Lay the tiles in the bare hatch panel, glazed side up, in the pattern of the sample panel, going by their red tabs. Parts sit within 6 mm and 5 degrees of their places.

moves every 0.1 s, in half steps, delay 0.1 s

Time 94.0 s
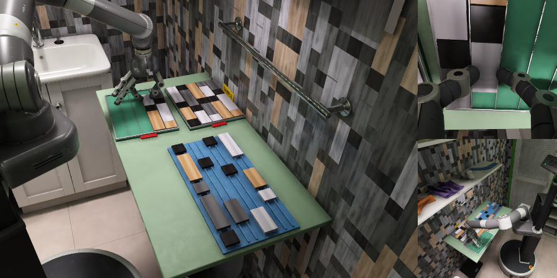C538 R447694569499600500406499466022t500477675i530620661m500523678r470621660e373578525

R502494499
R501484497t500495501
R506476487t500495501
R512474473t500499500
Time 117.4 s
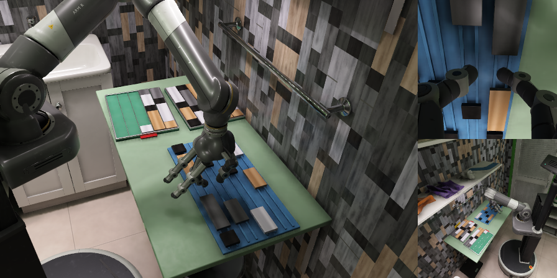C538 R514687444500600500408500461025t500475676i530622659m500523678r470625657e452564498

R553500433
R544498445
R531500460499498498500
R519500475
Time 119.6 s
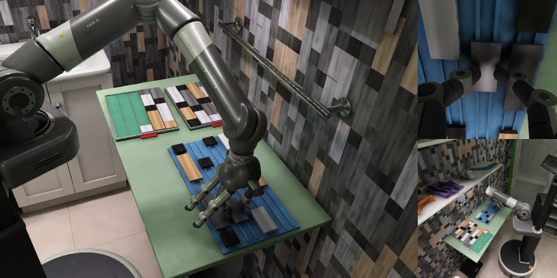C538 R528692425500600500408500461017t500479677i530624657m500519679r470625657e468572485

Rt500513494i500493506m500481491
R500502500t500513495i500492506m500481492r500492506
R500500500i500492506r500492506
R500494500i500492506r500492506
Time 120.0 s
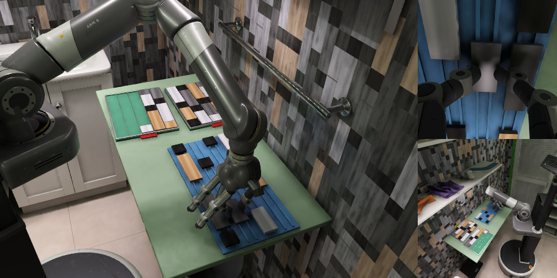C538 R528692425500600500408500461017t500479676i530617663m500519678r470617663e468572485

R500488500i500492505r500492505
R494482506i500492505r500492505
R487480517i500492505r500492505
R476482534499500503500i500492505r500492505
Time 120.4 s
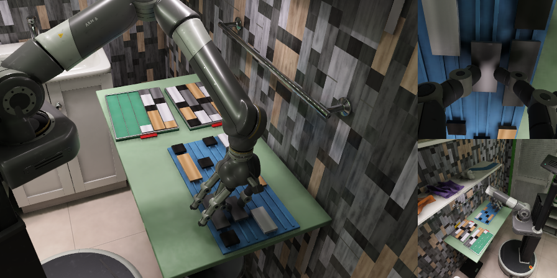C538 R527689426500600500408500461017t500479676i530608669m500519679r470607670e467570485

R464488550i500492505r500492505
R453492565i500491504r500493504e449486549
R446496576499502503500
R441500582
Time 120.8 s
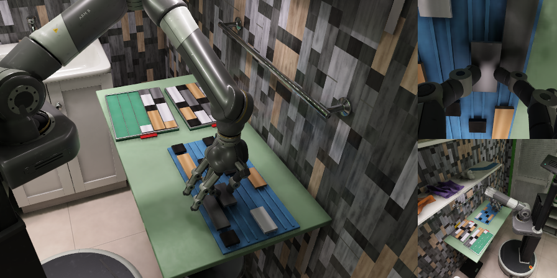C538 R519687438499600500408499461017t500479676i530598675m500519679r470599675e458566493

R439500582
R439498580499502503500
R441500582
R441502582
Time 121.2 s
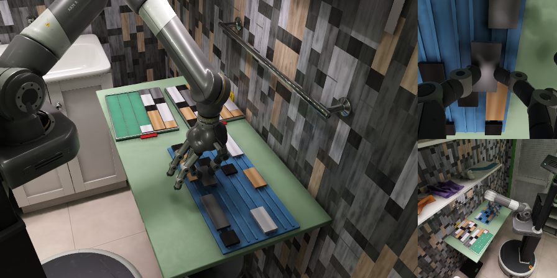C538 R505687457498600499407498462017t500479676i530595676m500519679r470598676e442563505

R441500582501500504500
R439498582499502504500
R440500582
R441500582
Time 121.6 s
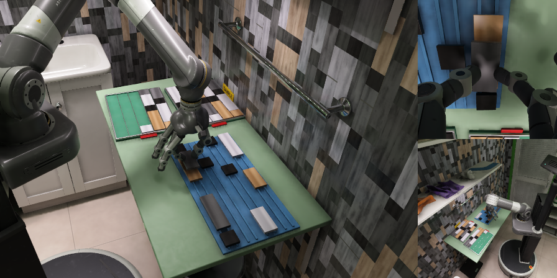C538 R492687475497600498407496463017t500479676i530595676m500519679r470598676e425562513

R441500580501502504500
R441500580
R441500582499500503500
R440500584499500503500
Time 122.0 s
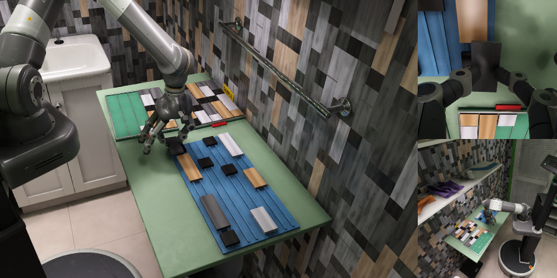C538 R479687493495600498407495464017t500479676i530595676m500519679r470598676e407561518

R441500582
R441500582501502502500
R441500582501502504500
R441500582
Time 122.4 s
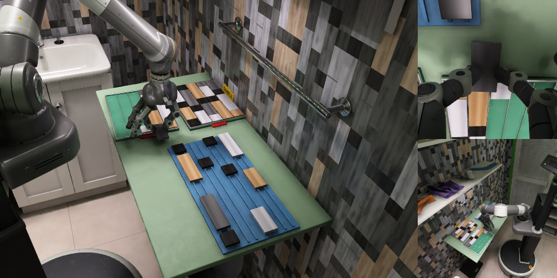C538 R465687512494600497406494465017t500479676i530595676m500519679r470598676e389563520

R441502580499500503500
R443504575499502503500
R451506568
R464506550
